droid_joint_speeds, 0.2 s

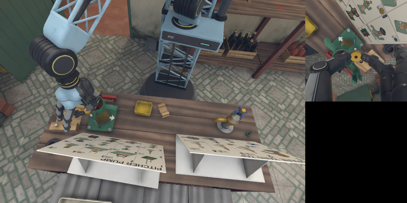R joints 18 38 -6 88 4 53 9, 753 -285 221, 2 -2 -100, 83 -56 3, 23, tips 0 -24 175, 30 100 175, 0 21 177, -30 100 175. Torso joints 531. Base. Camera 964 27 780, -50 -10 -86, -27 96 5

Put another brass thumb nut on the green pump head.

[0.02, 0.02, 0.02, 0.02, -0.01, -0.05, 0.00, 0.95, 0.000, 0.000, 0.000, 0.000, 0.000, 0.000, 0.000, 0.000, 0.000, 0.000, 0.000, 0.000, -0.002, 0.000, 0.000, 0.00]
